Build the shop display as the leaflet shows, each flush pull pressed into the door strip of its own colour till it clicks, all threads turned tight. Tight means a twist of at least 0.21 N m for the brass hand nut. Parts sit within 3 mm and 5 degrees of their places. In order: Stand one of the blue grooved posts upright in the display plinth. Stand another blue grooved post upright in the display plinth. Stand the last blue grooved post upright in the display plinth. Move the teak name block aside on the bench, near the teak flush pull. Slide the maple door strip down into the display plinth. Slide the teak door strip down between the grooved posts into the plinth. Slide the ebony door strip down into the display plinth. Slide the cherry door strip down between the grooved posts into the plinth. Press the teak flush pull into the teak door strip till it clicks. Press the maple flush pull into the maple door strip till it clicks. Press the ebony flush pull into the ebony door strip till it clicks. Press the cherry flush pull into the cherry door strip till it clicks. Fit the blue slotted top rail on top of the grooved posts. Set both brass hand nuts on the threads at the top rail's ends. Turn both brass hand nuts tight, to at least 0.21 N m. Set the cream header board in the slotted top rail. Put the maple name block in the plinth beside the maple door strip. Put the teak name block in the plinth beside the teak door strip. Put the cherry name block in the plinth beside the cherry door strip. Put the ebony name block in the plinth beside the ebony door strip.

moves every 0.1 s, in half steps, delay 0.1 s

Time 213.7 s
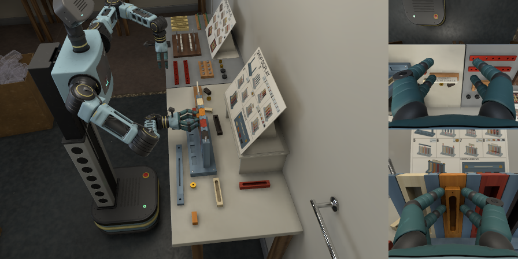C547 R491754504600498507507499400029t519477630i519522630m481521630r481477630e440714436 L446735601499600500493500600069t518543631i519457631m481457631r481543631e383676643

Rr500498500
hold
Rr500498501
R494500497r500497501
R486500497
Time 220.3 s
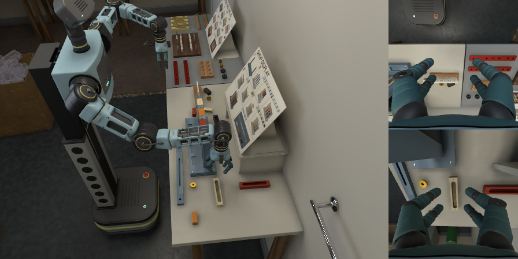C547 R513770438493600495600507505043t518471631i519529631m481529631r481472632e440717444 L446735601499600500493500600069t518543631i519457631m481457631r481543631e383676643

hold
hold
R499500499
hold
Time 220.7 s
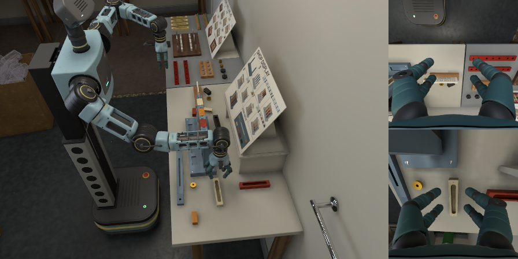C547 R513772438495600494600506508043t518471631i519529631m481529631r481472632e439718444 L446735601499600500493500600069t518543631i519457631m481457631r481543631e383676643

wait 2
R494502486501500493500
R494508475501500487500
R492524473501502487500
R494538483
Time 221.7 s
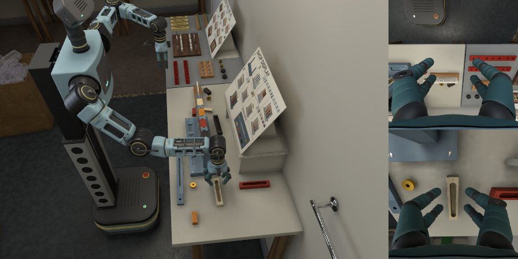C547 R513783434500600495600500507043t518471631i519529631m481529631r481472632e436722442 L446735601499600500493500600069t518543631i519457631m481457631r481543631e383676643

R497538497
R497528497
hold
R497506497
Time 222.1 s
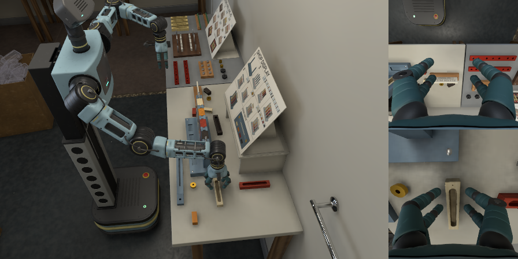C547 R512788434501600495600500507043t518471631i519529631m481529631r481472632e437721443 L446735601499600500493500600069t518543631i519457631m481457631r481543631e383676643

R499500499
Rt500506500i500494500m500494500r500507500
Rt500505500i500496500m500496500r500503500
Rt500507498i500490498m500490498r500510497
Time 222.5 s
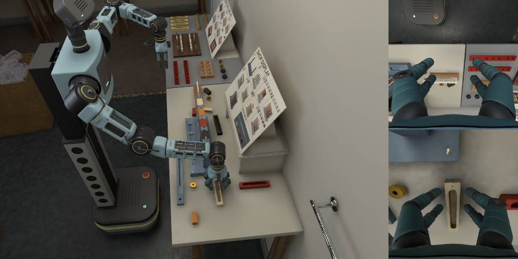C547 R513789434501600495600500507038t518473631i519527631m481527631r481474632e437721443 L446735601499600500493500600069t518543631i519457631m481457631r481543631e383676643

Rt500505500i500495500m500496500r500505500
Rt500505500i500495500m500495500r500505500
Ri500496501m500497501r500503501
Rt500504500i500496500m500496500r500499500
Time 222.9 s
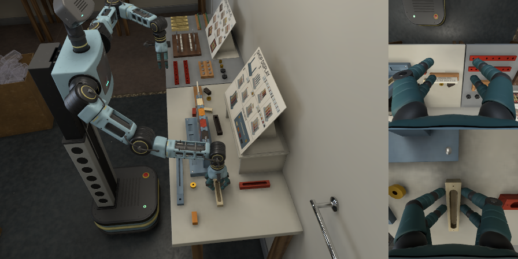C547 R513789434501600495600500507025t518480631i519521631m481521631r481480631e437721443 L446735601499600500493500600069t518543631i519457631m481457631r481543631e383676643

Rt500504499i500494498m500495499r500506498
Rt500511496i500484494m500484494r500517494
Rt500517493i500474488m500475489r500528488
Rt500519492i500472487m500473487r500529487
Rt500518492m500473487
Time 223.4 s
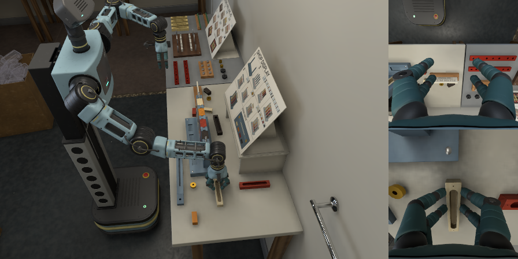C547 R513789434501600495600500507021t518482630i519519631m481519631r481482631e437721443 L446735601499600500493500600069t518543631i519457631m481457631r481543631e383676643

Rt500517493i500472487r500527487
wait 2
R497476500
R496456502
R497436503
R497432503
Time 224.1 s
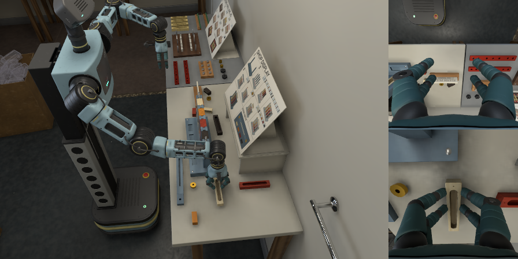C547 R512783434501600495600499507021t518482630i519519631m481519631r481482631e435722442 L446735601499600500493500600069t518543631i519457631m481457631r481543631e383676643

R504424507503508500500
R509416511503514500500
R516404518501510496500
R519394526494496492500
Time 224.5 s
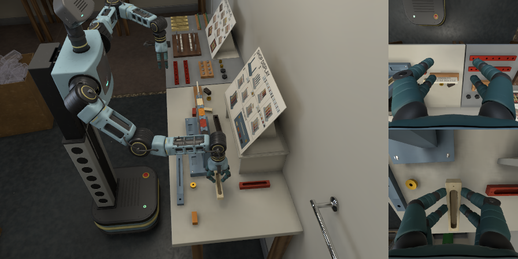C547 R514771435501600496600499502021t518482630i519519631m481519631r481482631e437721442 L446735601499600500493500600069t518543631i519457631m481457631r481543631e383676643

R523388536483470481500
R524386545471444472500
R519396549461422465500
R512408551453410466500
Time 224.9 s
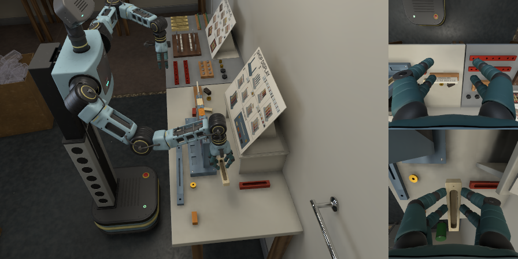C547 R518752441515598487597488522021t518482630i519519631m481519631r481482631e436721442 L446735601499600500493500600069t518543631i519457631m481457631r481543631e383676643

R505422552446404467500
R498430557443404470500
R490438562439406472500
R483444567433408472500
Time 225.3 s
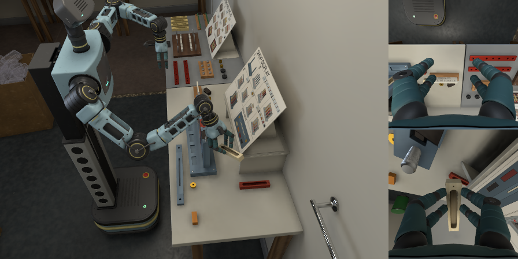C547 R520736452549583473561489579021t518482630i519519631m481519631r481482631e431724435 L446735601499600500493500600069t518543631i519457631m481457631r481543631e383676643

R473452571427412472500
R463458579426414473500
R452466584423418473500
R441474588420420473500
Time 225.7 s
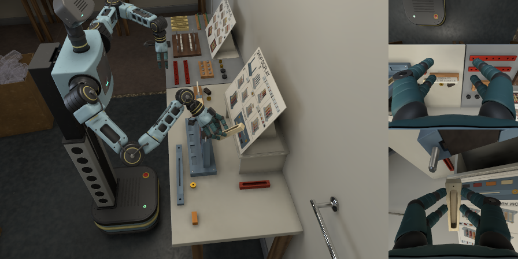C547 R515728465576560474515523596021t518482630i519519631m481519631r481482631e426723426 L446735601499600500493500600069t518543631i519457631m481457631r481543631e383676643

R431484589416424472500
R423492592415426474500
R416502594412428474500
R410512594409432474500
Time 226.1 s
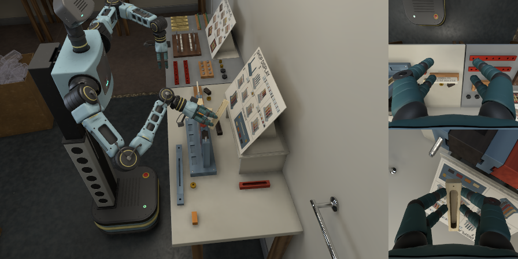C547 R503725481593536488483568572021t518482630i519519631m481519631r481482631e423721419 L446735601499600500493500600069t518543631i519457631m481457631r481543631e383676643

R407522591406436474500
R407530588403438474500
R413542585400444474500
R423552581399450472500
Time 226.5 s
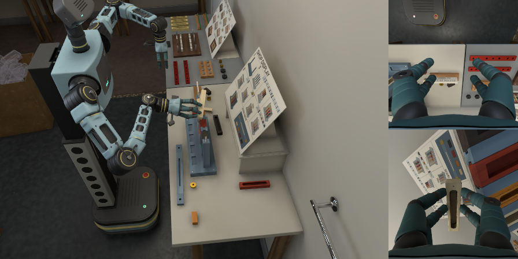C547 R489728495598520506479595523021t518482630i519519631m481519631r481482631e421720417 L446735601499600500493500600069t518543631i519457631m481457631r481543631e383676643

R437560575396458470500
R449566568393466470500
R465570560390476467500e526516548
R476570554392484466500e529516556
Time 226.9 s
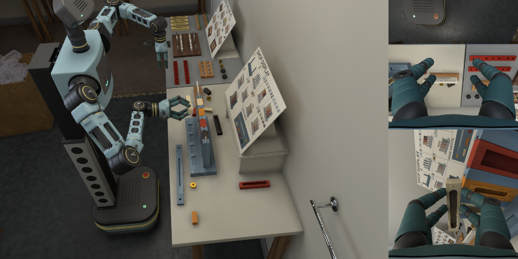C547 R479738508598511519498591460021t518482630i519519631m481519631r481482631e424723423 L446735601499600500493500600069t518543631i519457631m481457631r481543631e383676643

R488568550392490463500
R495564545393494461500
R501558540399498461500
R504550534410500464500
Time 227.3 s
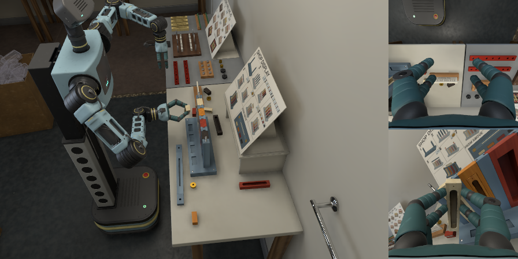C547 R477750517598501521518546413021t518482630i519519631m481519631r481482631e428726435 L446735601499600500493500600069t518543631i519457631m481457631r481543631e383676643

R505540527427502469500
R505530518444502477500
R502516510469502487500t500516494i500472486m500472486
hold
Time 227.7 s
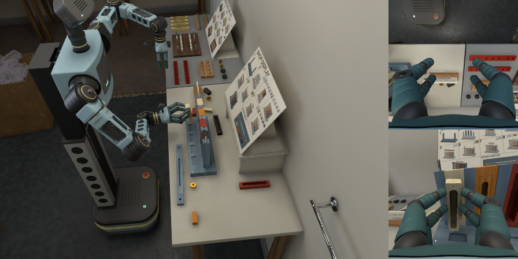C547 R478757522597491521521502402021t518482630i519519631m481519631r481482631e429728442 L446735601499600500493500600069t518543631i519457631m481457631r481543631e383676643

R499500499497500500500
hold
hold
hold
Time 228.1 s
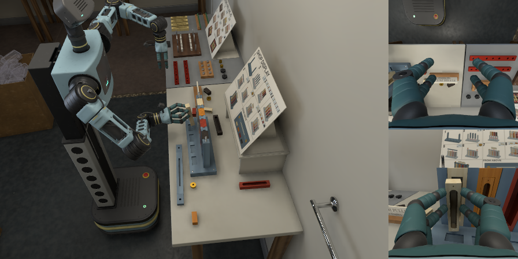C547 R478757522597491521521499402021t518482630i519519631m481519631r481482631e429728442 L446735601499600500493500600069t518543631i519457631m481457631r481543631e383676643

hold
R503500497
R508500497
R515500495
R521498495499500501500
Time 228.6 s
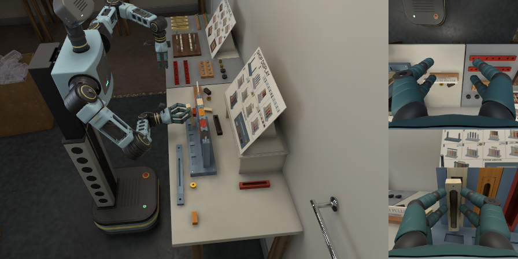C547 R480757522597491521521499402021t518482630i519519631m481519631r481482631e430728442 L446735601499600500493500600069t518543631i519457631m481457631r481543631e383676643

R523498497
R520498497
R513498495500502500500
R507498493501506499500
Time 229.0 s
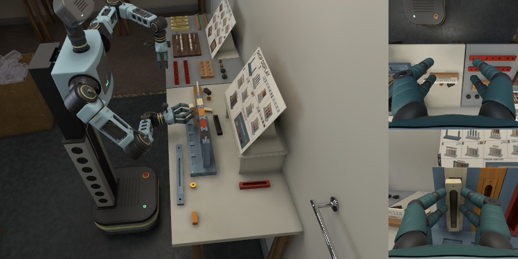C547 R483757522597492521521498402021t518482630i519519631m481519631r481482631e431727442 L446735601499600500493500600069t518543631i519457631m481457631r481543631e383676643

R507500496501514499500
R508500500503520500500
R511500505501520501500
R511502505501518501500
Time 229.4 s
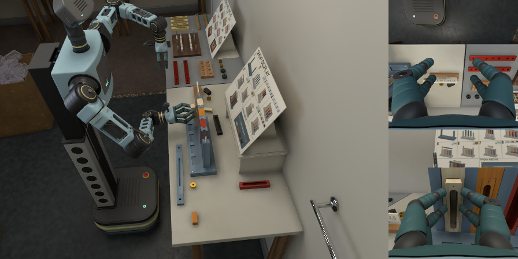C547 R485757522599492512512500401021t518482630i519519631m481519630r481482631e430729447 L446735601499600500493500600069t518543631i519457631m481457631r481543631e383676643

R510502504502510504500e505502524
R510504501502506507500
R508500500499500510500
R510498498499500513500
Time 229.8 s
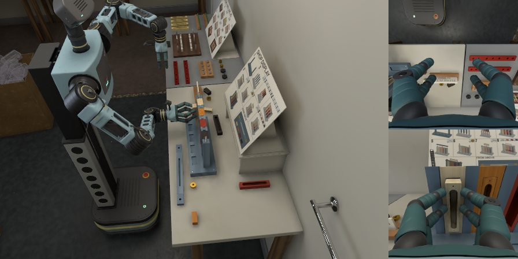C547 R487758523600495507507500400021t519482630i519519630m481519630r481482631e430729449 L446735601499600500493500600069t518543631i519457631m481457631r481543631e383676643

R510498498
R510496498500500503500
R507496498500500497500
R507498498501500493500
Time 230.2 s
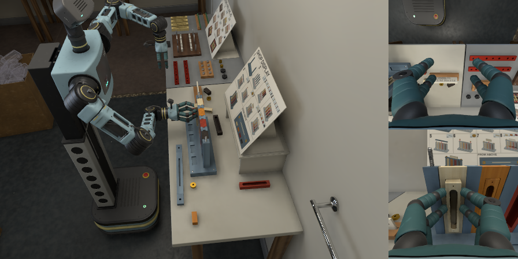C547 R489757523600499507507500400021t518482630i519519630m481519630r481482631e431728449 L446735601499600500493500600069t518543631i519457631m481457631r481543631e383676643

R504498498501500493500
hold
hold
hold
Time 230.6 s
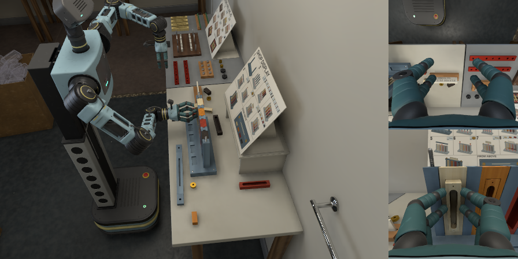C547 R489757523600496507507500400021t518482630i519519631m481519630r481482631e431728449 L446735601499600500493500600069t518543631i519457631m481457631r481543631e383676643

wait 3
Rt500508498i500485495m500485495r500514495
Rt500499500i500499500m500499500r500499500
Rt500498500i500502500m500502500r500498500
Rt500496500i500504500m500504500r500496500
Rt500495500i500505500m500505500r500493501
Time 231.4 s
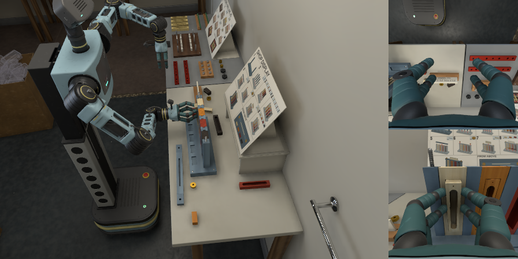C547 R489757523600496507507500400026t518479631i519522631m481521631r481481630e431728449 L446735601499600500493500600069t518543631i519457631m481457631r481543631e383676643

Rt500494500i500505500m500506500r500492501
Rt500496500i500503500m500507500r500491501
Rt500496501m500507501r500490502
Rt500496501m500508501r500490502
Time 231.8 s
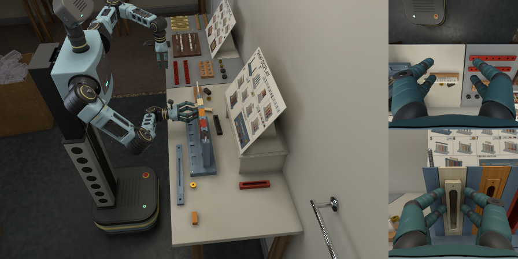C547 R489757523600496507507500400033t518477630i519526631m481523630r481478630e431728449 L446735601499600500493500600069t518543631i519457631m481457631r481543631e383676643

Rt500495501m500509501r500490502
Rm500510502r500490502
R504498501t500495501r500490502
R501498501t500495501r500489502
